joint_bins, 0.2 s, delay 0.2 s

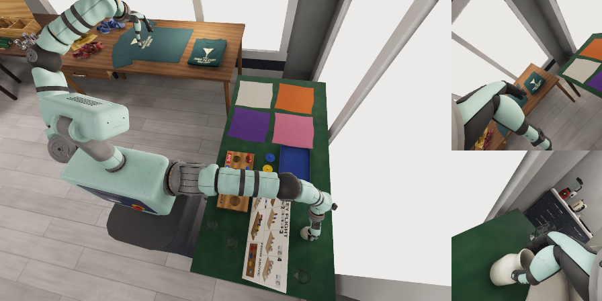R joints 29 91 -108 59 -76 65 -59, 35 -737 87, 0 0 -100, -100 -7 0, 32, tips 13 16 105, 18 60 106, 4 60 106. L joints 127 51 -80 75 130 -107 87, 508 91 660, 0 0 -100, -100 0 0, 81, tips 13 10 103, 18 -89 104, 3 -90 105. Torso joints 359. Base. Camera -173 -442 1129, 46 17 -87, 24 -97 -6

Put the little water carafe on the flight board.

128 128 128 128 128 128 128 43 129 142 124 127 121 125 128 123 126 128 128 128 128 128 128 128 255 128 128 128 128 128 128 128 128 128 128 128 128 128
